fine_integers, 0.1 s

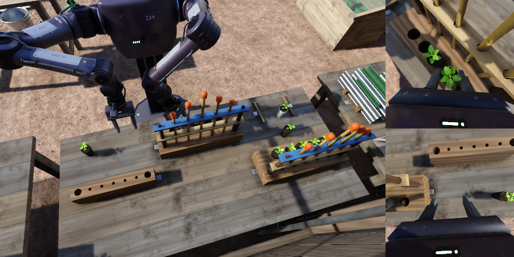R 430 -169 931, 34 0 -94, 0 -100 0, 63. L 431 92 854, 36 38 -85, 71 -71 -1, 43. Base. Camera 944 -15 1780, -46 13 -88, 26 97 1
42951,-16912,93129,-30904,22,-5492,6350,43120,9245,85369,-26168,-10816,-7319,4346,0,0,0

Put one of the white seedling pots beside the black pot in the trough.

42950,-16863,93140,-30922,17,-5495,6349,43131,9324,83295,-26191,-10823,-7335,4196,-7,-4,2
